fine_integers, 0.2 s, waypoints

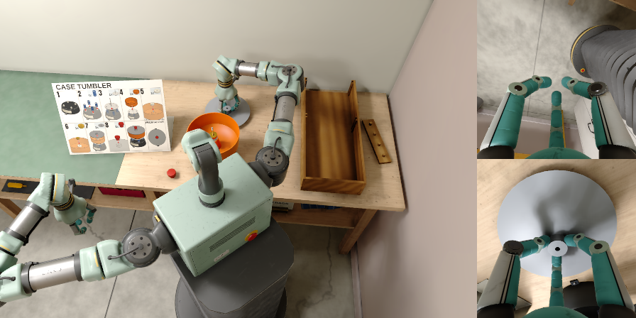R 531 -374 37, 0 0 -100, -99 11 0, 27, tips 0 -20 146, 19 12 147, -19 12 146. L 314 339 141, 0 1 -100, 8 -100 -1, 20, tips 0 18 147, 15 -9 147, -15 -9 146. Base. Camera -389 191 1238, 46 -31 -83, -58 -82 -2
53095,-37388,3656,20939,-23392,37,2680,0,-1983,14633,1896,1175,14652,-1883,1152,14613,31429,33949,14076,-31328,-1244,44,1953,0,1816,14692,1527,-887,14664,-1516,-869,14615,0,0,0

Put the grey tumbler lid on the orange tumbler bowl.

53104,-37377,8322,20832,-23478,27,1206,0,-783,14133,296,175,13852,-383,252,13913,31383,33956,14094,-31343,-1245,28,1976,0,1812,14695,1545,-936,14663,-1522,-883,14612,-3,-4,2
